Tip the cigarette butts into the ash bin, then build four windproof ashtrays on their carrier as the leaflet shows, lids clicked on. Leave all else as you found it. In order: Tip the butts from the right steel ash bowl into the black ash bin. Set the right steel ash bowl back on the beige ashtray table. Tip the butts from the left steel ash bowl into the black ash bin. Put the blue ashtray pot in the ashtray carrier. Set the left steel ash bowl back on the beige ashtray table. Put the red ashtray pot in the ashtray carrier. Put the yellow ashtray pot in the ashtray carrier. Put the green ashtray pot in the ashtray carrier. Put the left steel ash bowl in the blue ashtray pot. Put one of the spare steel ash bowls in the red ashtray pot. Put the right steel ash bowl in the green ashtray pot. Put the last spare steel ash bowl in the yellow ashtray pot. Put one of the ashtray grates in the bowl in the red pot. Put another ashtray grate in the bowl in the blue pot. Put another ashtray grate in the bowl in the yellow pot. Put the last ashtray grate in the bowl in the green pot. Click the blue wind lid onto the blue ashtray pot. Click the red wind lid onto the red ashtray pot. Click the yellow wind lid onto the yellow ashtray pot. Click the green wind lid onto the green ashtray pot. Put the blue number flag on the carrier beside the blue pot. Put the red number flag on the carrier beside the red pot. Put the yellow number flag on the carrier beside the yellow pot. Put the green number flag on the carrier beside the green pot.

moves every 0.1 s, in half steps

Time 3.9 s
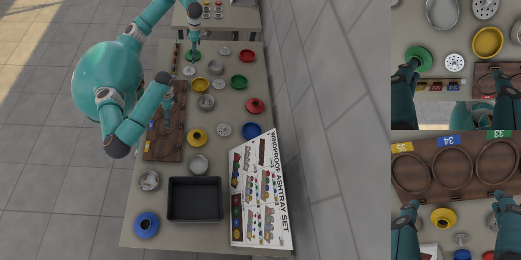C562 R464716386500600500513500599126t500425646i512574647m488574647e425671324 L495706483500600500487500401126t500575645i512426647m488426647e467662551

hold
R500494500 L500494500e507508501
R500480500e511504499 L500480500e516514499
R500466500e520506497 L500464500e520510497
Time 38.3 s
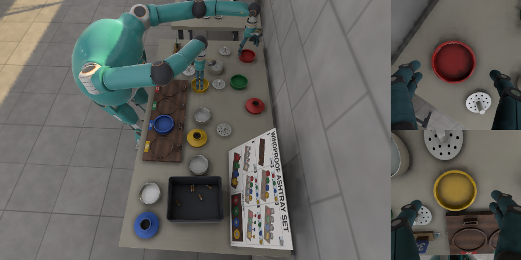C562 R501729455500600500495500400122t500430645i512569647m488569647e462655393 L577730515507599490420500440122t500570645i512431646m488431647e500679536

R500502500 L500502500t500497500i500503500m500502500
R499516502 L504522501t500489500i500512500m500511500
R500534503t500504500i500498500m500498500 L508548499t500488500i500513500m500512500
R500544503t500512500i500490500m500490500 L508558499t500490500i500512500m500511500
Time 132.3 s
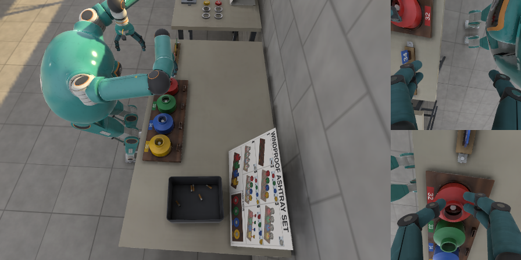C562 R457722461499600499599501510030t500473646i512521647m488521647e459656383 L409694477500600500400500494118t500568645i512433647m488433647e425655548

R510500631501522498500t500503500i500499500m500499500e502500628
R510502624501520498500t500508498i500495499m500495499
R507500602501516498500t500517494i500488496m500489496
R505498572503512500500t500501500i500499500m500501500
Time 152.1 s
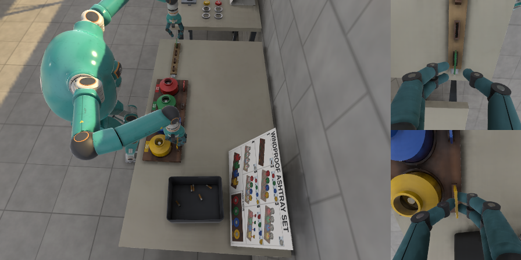C562 R472727353504600499600496494000t500492645i512508646m488508646e406656318 L464725541500600500400500506024t500521645i512480647m488480647e399672577

R494512501 L503546500i500505500m500505500
R497516500 L502544501t500496500i500505500
R500516500 L502540501t500496500i500505500m500505500
R501516498 L500534500t500496500i500505500m500505500
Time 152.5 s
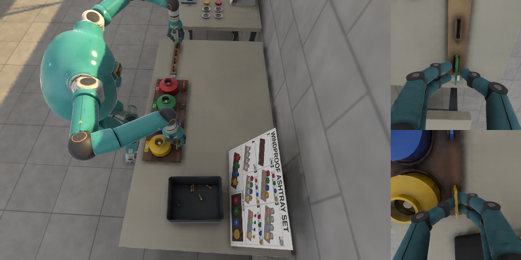C562 R471730354506600499600494494000t500492645i512508646m488508646e404656317 L464734541500600500400500506013t500516645i512486647m488486647e399676577

R500520500 L498520499t500496500i500505500m500505500
R500524500 Lt500496500i500505500m500505500
R500516500 Lt500496500i500505500m500505500
Lt500496500i500505500m500505500
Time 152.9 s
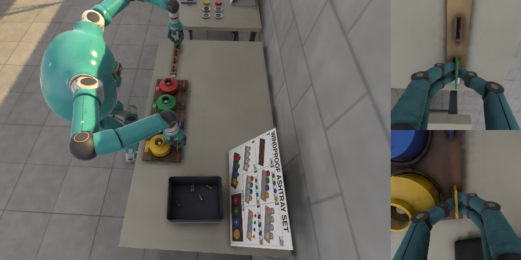C562 R471734353506600499600494494000t500492645i512508646m488508646e405656317 L464736540500600500400500506003t500511645i512492647m488491647e399678578

Lt500496500i500505500m500505500
Lt500498499i500503499m500502499
Lt500492496i500507497m500506497
Lt500486493i500511494m500510495
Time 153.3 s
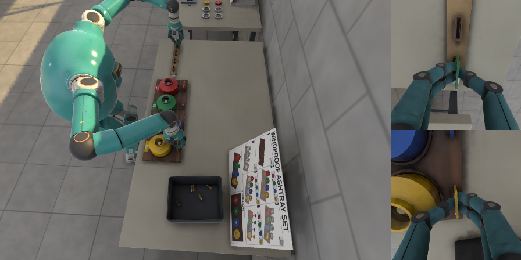C562 R471734353506600499600494494000t500492645i512508646m488508646e405656317 L464735540500600500400500506000t500510645i512493647m488493646e399677578

Rt500511495i500491496m500491496 L500498500t500485492i500512494m500511494
R500498500t500504499i500497499m500497499 L500488500t500485493i500512494m500512495
Rt500499500i500501500m500501500 L500474500
R500498500t500498500i500502500m500502500 L500458500m500511495
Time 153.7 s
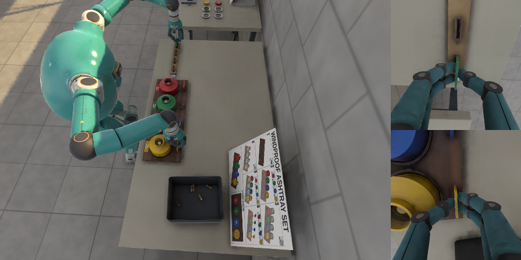C562 R471733354506600499600494494002t500491646i512509647m488509647e405656317 L464732540500600500400500506000t500509645i512494647m488493646e399676577

R500494500t500497500i500503500m500503500 L501446496
R500472500t500496500i500504500m500504500 L504432465
R495448496t500493500i500507500m500507500 L507430429
R466444476500500503500i500505500 L510456399
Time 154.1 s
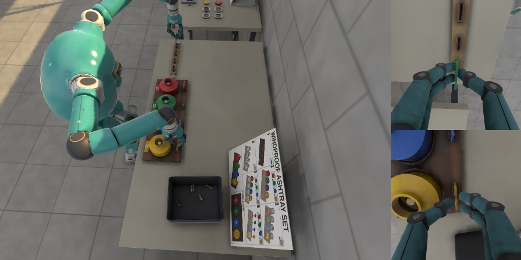C562 R470726353506600500600494494012t500485646i512514647m488514647e403655317 L465718530500600500400500506000t500509645i512494647m488493646e403672574

R435456457501500508500 L512484380
R429476455501500508500t500498500 L511498372e575504436
R443494463501500508500i500501500 L512502370e572502429
R466500479 L512504370e568502421
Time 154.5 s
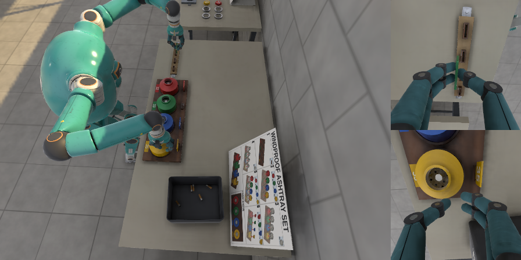C562 R456721344500600500600500494017t500482646i512516647m488517647e389652315 L468717502500600501400500506000t500509645i512494647m488493646e419673561

L514504371e565500413
L512502373
L511504372
R500500500 L512502370
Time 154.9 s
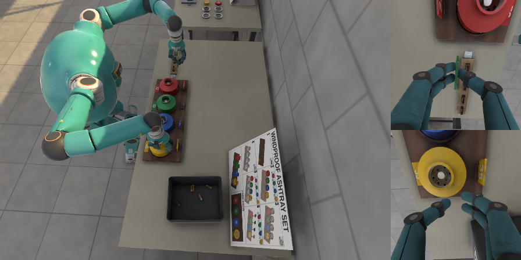C562 R456721344500600500600500494018t500482646i512517647m488517647e387651315 L470718473500600501400499506000t500509645i512494647m488493646e433673540

L511502372
L511502372
L512502373498500499500
L512502373
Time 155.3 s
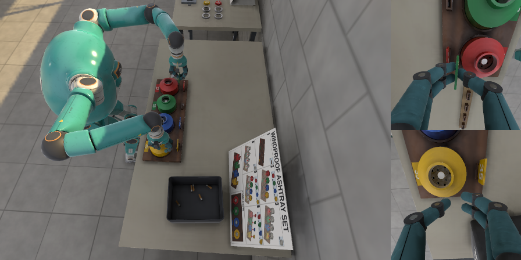C562 R456721344500600500600500494018t500482646i512517647m488517647e387651315 L473718445499600501400499506000t500509645i512494647m488493646e440672514

L512504373
L511510375
L511518385
L507532419
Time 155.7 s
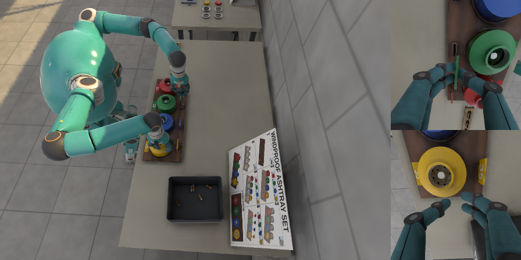C562 R456721344500600500600500494018t500482646i512517647m488517647e387651315 L475721419499600501400499506000t500509645i512494647m488493646e437671485

L503540460
L504528488
hold
hold
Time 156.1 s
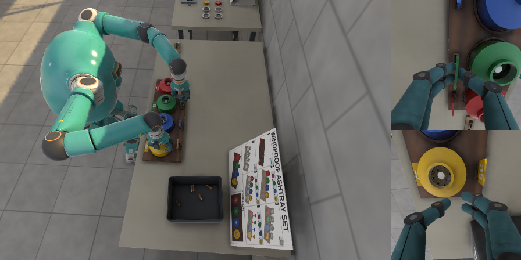C562 R456721344500600500600500494018t500482646i512517647m488517647e387651315 L475726416500600500400500506000t500509645i512494647m488493646e435673478

L500500500
L500500500498500499500
L501504498499498494500
L502506497499498492500
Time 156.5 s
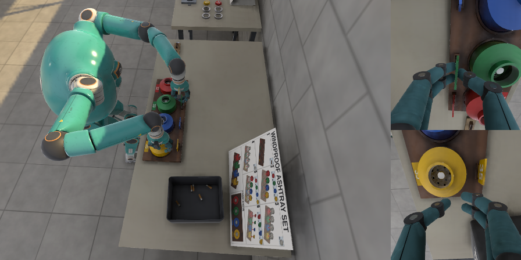C562 R456721344500600500600500494018t500482646i512517647m488517647e387651315 L476727416503600500400503505000t500509645i512494647m488493646e435674480

L501512496499498494500
L501516498
L500516500
L499516502
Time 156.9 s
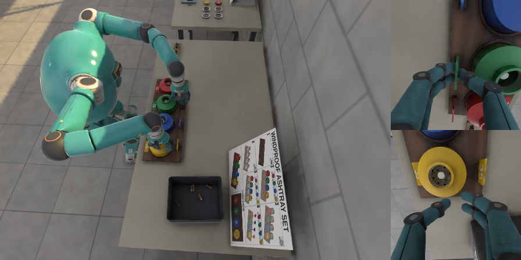C562 R456721344500600500600500494018t500482646i512517647m488517647e387651315 L476730415504600500400504504000t500509645i512494647m488493646e436675480

L500522500
L500524500
L498514499
L500504500
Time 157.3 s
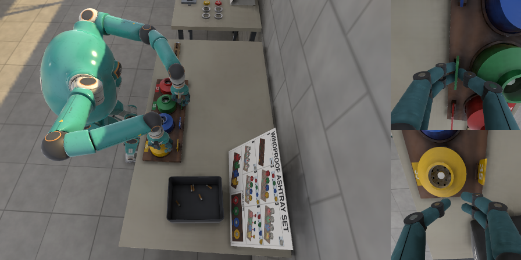C562 R456721344500600500600500494018t500482646i512517647m488517647e387651315 L476734415504600500400504504000t500509645i512494647m488493646e436677481

hold
hold
R505480486t500496500i500504500m500503500 Lt500489495i500510496m500509496
R510458470t500487500i500512500m500512500 L500498500t500496499i500503499m500503499
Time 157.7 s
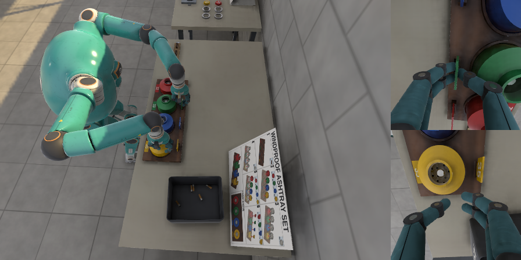C562 R457718342500600500600500494021t500480646i512519647m488519647e387651315 L476734415504600500400504504000t500509645i512494647m488493646e436677481

R515436454t500480500i500520500m500520500 Lt500501500i500499500m500499500
R520422445t500483500e504506498 L500494500t500502500i500498500m500498500
R520430452i500511500e511508499 L500474500t500503500i500497500m500497500
R514450465 L502450501t500504500i500496500m500496500
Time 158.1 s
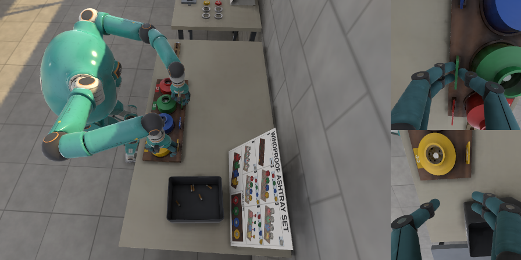C562 R461703331500600501600500494057t500462646i512536647m488537647e387652315 L476730415504600500400504504004t500512645i512491647m488491647e436676481

R507474481m500502500 L500428513t500507500i500492500m500492500
R502492494 L500416530t500503500i500495500m500495500
Ri500501500 L499410547t500509500i500489500m500489500
L500410558t500516500i500483500m500483500
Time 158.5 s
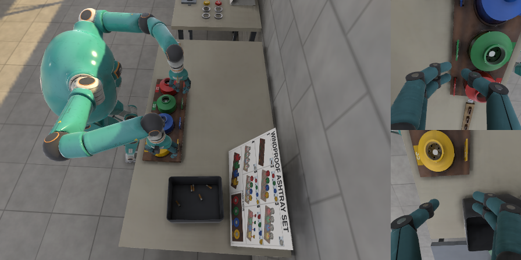C562 R461701330500600500600500494059t500461646i512537647m488538647e388652315 L476711423505600499400505504021t500520645i512482647m488482647e437667487

L500426553t500521500i500478500m500478500
L499448540
L500474520
L499492507
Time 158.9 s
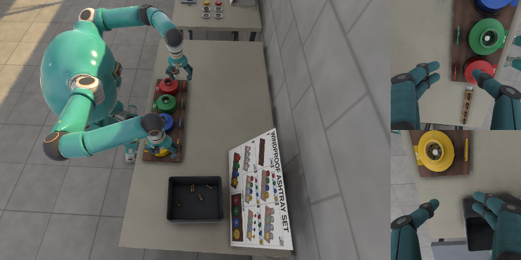C562 R461701330500600500600500494059t500461646i512538647m488538647e388652315 L476701430504600499400504505058t500538645i512463647m488463647e438660495

hold
hold
hold
hold
